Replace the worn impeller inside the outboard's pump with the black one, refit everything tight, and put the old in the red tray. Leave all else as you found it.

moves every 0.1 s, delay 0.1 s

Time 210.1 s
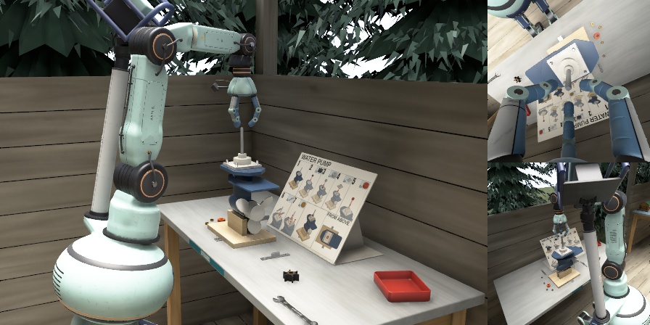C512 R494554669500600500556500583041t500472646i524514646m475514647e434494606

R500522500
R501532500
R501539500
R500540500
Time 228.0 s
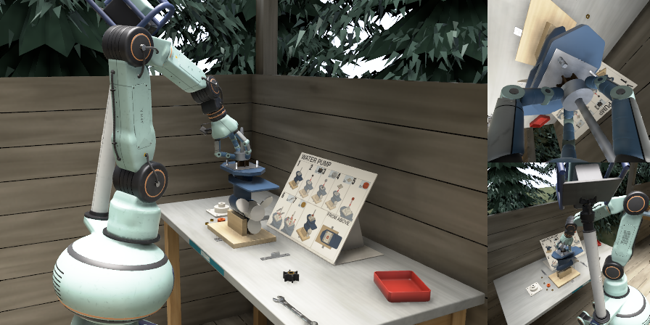C512 R491581667541589520580454539044t500483633i532519648m469518648e421495586

R500462500
R501462500
R500463500
R500464500
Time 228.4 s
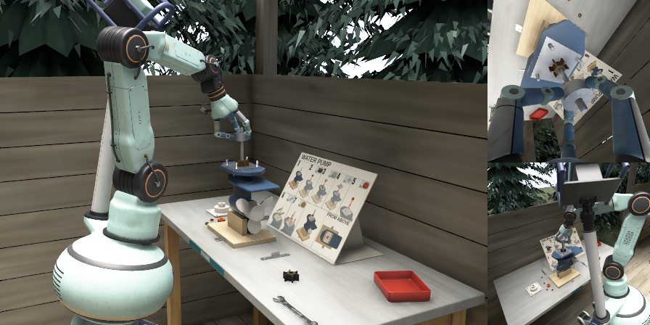C512 R491562667541589520580454539044t500483633i532519648m469518648e419496580

R498466502
R484478512
R469494522
R461513527
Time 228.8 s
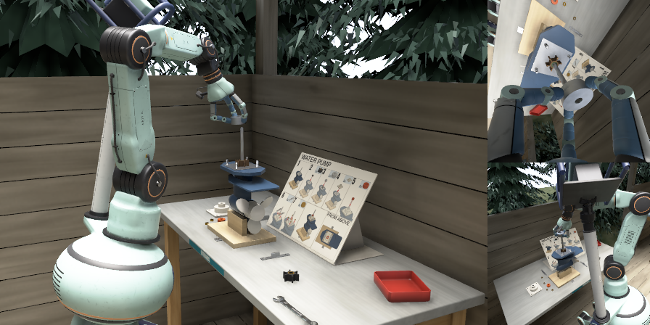C512 R486552670541589520580454539044t500483633i532519648m469518648e422496579

R459528529
R461539528
R465545526
R469549524
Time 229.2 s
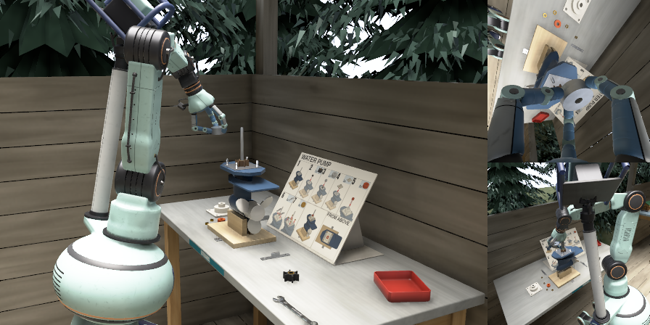C512 R468565682541589520580454539044t500483633i532519648m469518648e435496582

R473552523
R475555522
R477557521
R481557520
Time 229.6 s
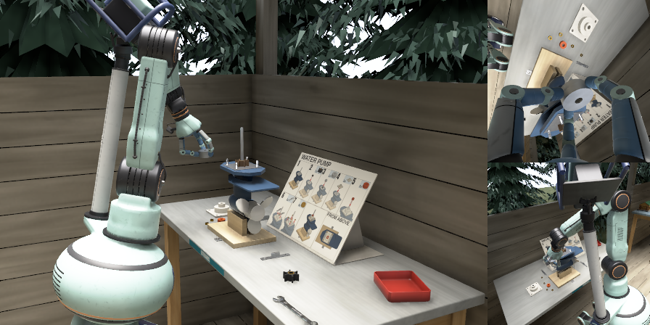C512 R457588692542589519580454539044t500483633i532519648m469518648e439495599

R483558519
R484559518
R485560518
R487559517
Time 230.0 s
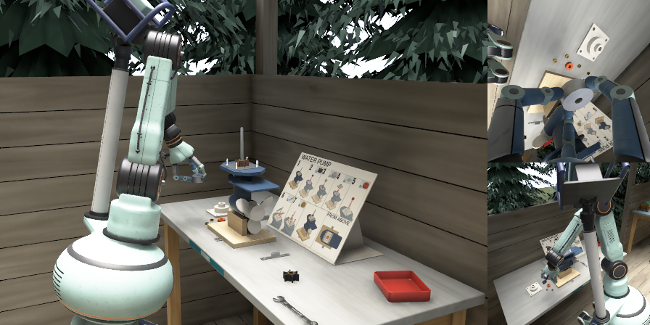C512 R449613700541589519580454539044t500483633i532519648m469518648e438497623

R489559515
R491558514
R493556513
R495545508
